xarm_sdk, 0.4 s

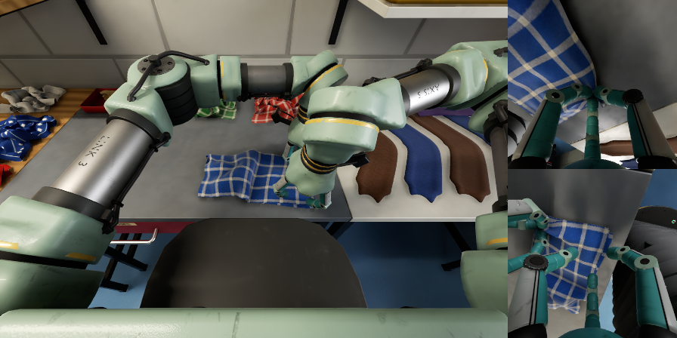R 332 -107 831, 21 -1 -98, -92 33 -20, 50, tips 0 -33 147, 28 16 147, -28 17 147. L 449 -130 792, -3 -1 -100, 99 -13 -3, 2, tips 0 10 144, 8 -3 142, -7 -3 142. Base. Head 0 52. Camera 100 -1 1205, 62 0 -79, 0 -100 0
right.set_servo_cartesian([331.8, -106.9, 831.4, -168.4, 3.3, -108.8])
right.set_gripper_position(297)
right.move_thumb(0.0, -32.8, 146.9)
right.move_index(28.3, 16.5, 147.1)
right.move_middle(-28.4, 16.7, 147.1)
left.set_servo_cartesian([449.3, -129.5, 792.5, -178.2, 0.6, 82.4])
left.set_gripper_position(12)
left.move_thumb(0.0, 10.3, 143.6)
left.move_index(8.4, -3.3, 142.3)
left.move_middle(-7.0, -3.4, 141.8)
base.move(0.0, 0.0, 0.0)
head.move(-0.1, 51.5)

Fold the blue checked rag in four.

right.set_servo_cartesian([343.2, -110.2, 814.5, -175.2, 1.1, -109.1])
right.set_gripper_position(295)
right.move_thumb(0.0, -32.0, 146.8)
right.move_index(27.9, 16.5, 147.0)
right.move_middle(-28.4, 16.9, 147.0)
left.set_servo_cartesian([449.7, -130.4, 801.2, -165.8, 6.1, 82.8])
left.set_gripper_position(104)
left.move_thumb(0.0, -10.5, 130.1)
left.move_index(-17.5, 10.3, 122.1)
left.move_middle(17.1, 10.4, 121.8)
